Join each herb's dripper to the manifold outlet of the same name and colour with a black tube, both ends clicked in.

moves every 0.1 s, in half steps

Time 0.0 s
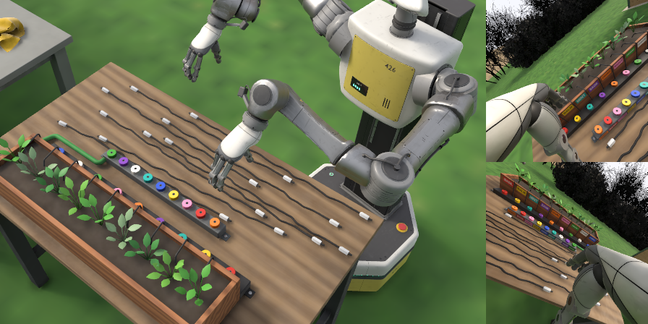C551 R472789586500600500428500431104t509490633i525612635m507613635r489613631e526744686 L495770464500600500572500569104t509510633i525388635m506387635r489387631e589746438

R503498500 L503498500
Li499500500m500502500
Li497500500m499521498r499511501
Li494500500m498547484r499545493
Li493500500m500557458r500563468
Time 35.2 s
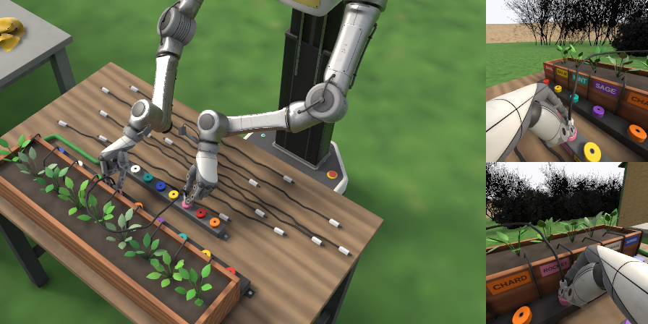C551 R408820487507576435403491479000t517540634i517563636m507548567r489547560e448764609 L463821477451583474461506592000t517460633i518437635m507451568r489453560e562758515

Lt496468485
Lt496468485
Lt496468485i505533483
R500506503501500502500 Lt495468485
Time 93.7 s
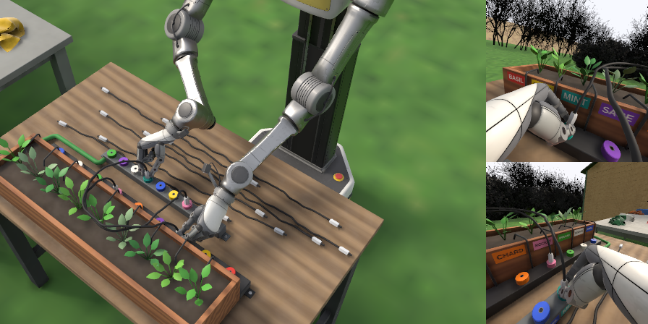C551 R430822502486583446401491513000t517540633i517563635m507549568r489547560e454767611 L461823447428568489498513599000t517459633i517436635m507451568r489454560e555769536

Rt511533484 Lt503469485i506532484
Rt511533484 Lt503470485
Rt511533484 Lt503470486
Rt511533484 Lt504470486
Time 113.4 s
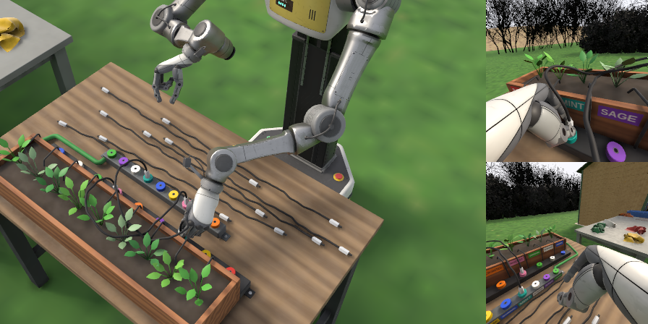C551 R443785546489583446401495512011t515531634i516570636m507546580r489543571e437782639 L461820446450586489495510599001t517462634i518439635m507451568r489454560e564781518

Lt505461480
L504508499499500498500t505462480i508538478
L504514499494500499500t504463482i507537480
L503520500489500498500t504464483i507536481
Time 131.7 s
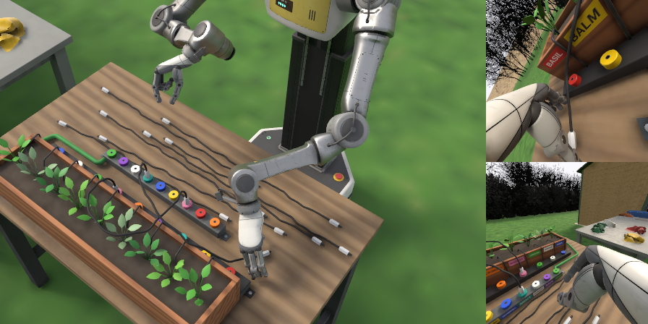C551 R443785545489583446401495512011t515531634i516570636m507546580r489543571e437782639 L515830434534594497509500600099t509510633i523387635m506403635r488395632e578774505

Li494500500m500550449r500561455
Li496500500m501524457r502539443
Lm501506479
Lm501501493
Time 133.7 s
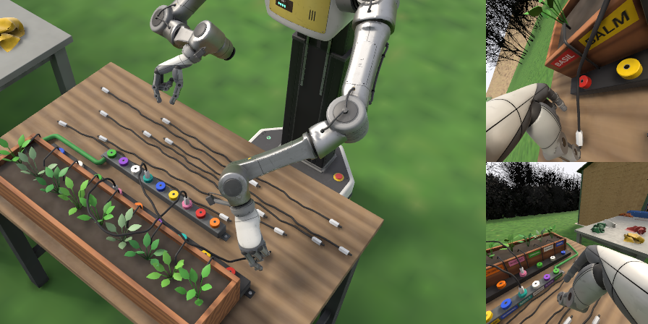C551 R443785545489583446401495512011t515531634i516570636m507546580r489543571e437782639 L515823434538592513489490599047t512492634i516406636m507453580r489457571e571748491

L506458498517464490500t502490500i500510499
L507458500517466490500t502490500i500510500
L508460501516468491500t502491500i500510500
L513472508516472488500t501492500i500510500e397476548
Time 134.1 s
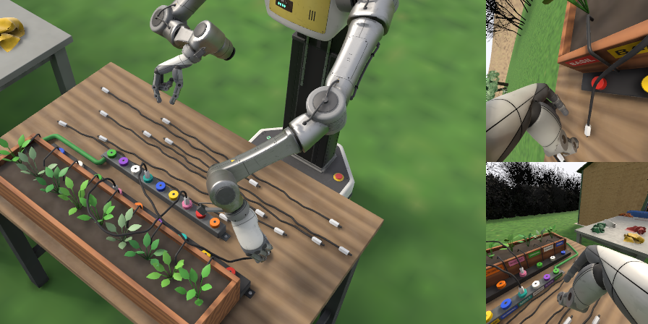C551 R443786545489583446401495512011t515531634i516570636m507546580r489543571e437782639 L516815434537586534464479591028t514480634i517419636m507453580r489457571e556743495

L516486515515478489500t501493500i500505500e397470553
L509478506505486496500t501493500i499505500e414472548
L503472498t500501500i500503500e452484530
L504482502t501490498i502515497m500500498r500500498
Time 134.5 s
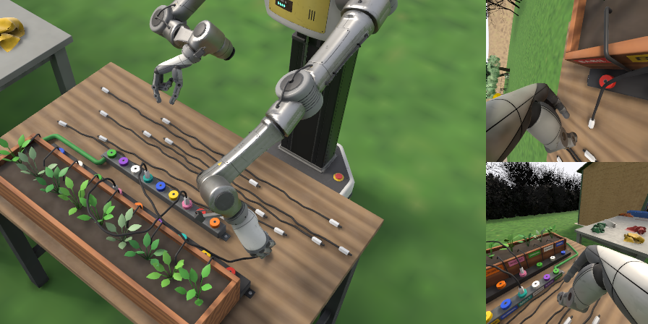C551 R443785545489583446401495512011t515531634i516570636m507546580r489543571e437782639 L516812434536583544453476585018t515473634i516426636m507453580r489457571e540738503

Lt500499500i500502500m500500501r501500500
Lt500499500i500501500m500500501r500500501
Lt501487497i501512497m500500499r500500499
Lt500500501i499498500m500500499r500500501
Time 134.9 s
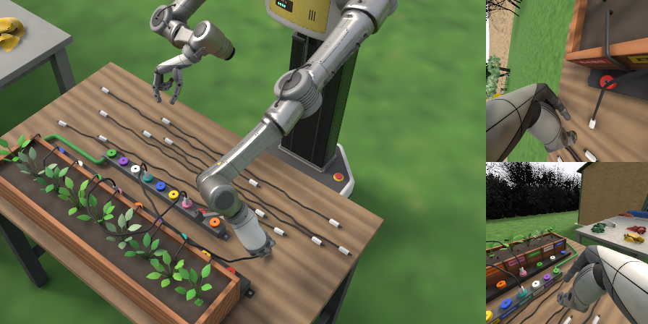C551 R443786545489583446401495512011t515531634i516570636m507546580r489543571e437782639 L516812434536582544453476585008t516468633i517434634m507453580r489457571e539738504

R501504502e499506498 L508502507m500500501e503506498
R501518502e499520498 L508516507m500500501r500500501e503520498
R503536500e500536500 L508534507e505536496
R503548500e501544502 L505546506t500501500e506544495
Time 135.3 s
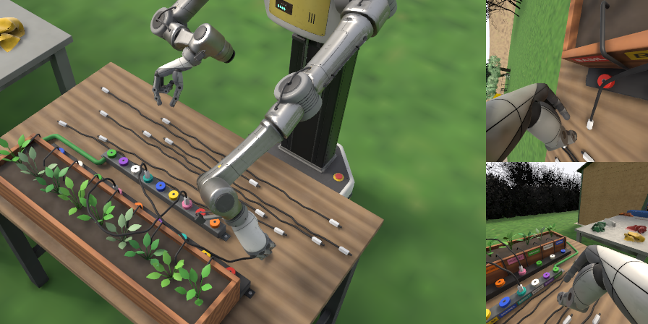C551 R443790545489583446401495512011t515531634i516570636m507546580r489543571e438786639 L517816434536583543453476585013t515470635i516429635m507453580r489457572e540742503

R503554500e502548503 L505552506e506548495
R501550502e501548502 L505548506e503548498
R501542502e500546497 L505542506500498500500e500548500
R501532502e497542492 L505530506e495546504
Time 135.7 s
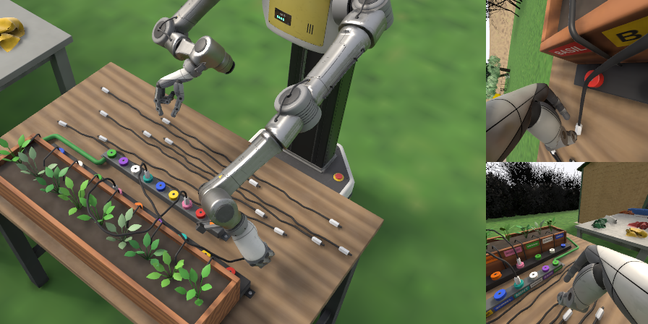C551 R443801545489583446401495512011t515531634i516570636m507546580r489543571e438796640 L517827434536583543453476585013t515470634i516429635m507453580r489457572e540752503

R503518500e497526492 L505514506e495530504
L505502506
hold
R502498503
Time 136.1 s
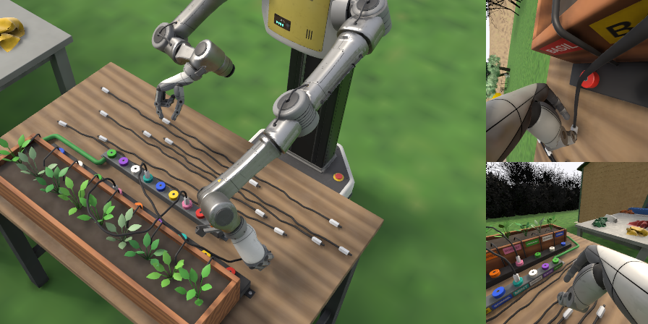C551 R443803545489583446401495512011t515531634i516570636m507546580r489543571e437800639 L516829434536583543453476585013t515470634i516429635m507453580r489457572e540755503

hold
Lt500498500
L508500507e513492491
L510502510t501491498i501507499m500500499r500500499e530484473
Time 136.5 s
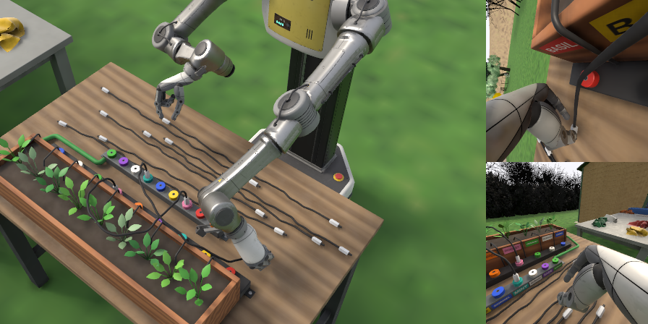C551 R443803545489583446401495512011t515531634i516570636m507546580r489543571e437800639 L516829434536583543453476585012t515469634i516429635m507453580r489457572e541755502

L513506515t500499500i500501500m500501500r500500499
L517508517500500497500t500496499i500503499m500501500
L517510517t499503501i499498501m500500501r500500501
L512510516
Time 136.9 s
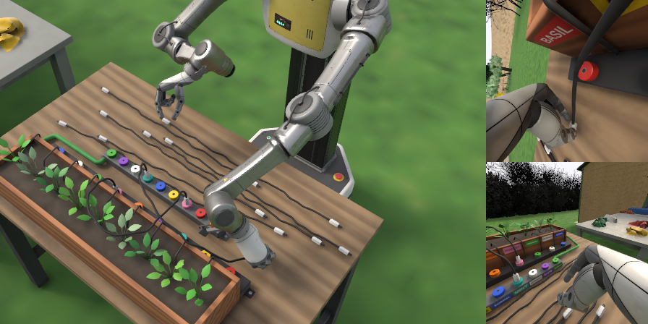C551 R443803545489583446401495512011t515531634i516570636m507546580r489543571e437800639 L519831436537582543452477585006t516465634i517432635m507454580r489457571e548751496

L509508513
L507506510
L508502507
hold
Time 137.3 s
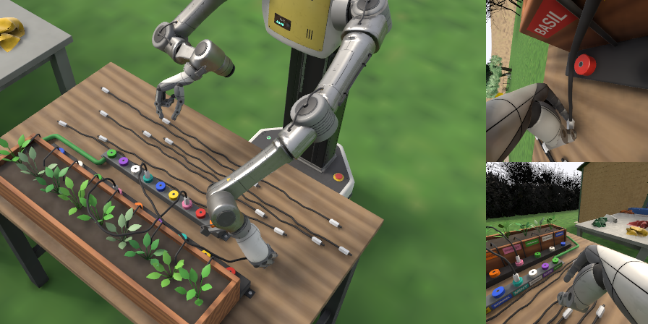C551 R443803545489583446401495512011t515531634i516570636m507546580r489543571e437800639 L520833438537582543452477585009t516467635i516430636m507453581r489457572e551751494

L504498505
Lt500498500i500502500
Lt501495500i501505500
Lt501494500i501506500
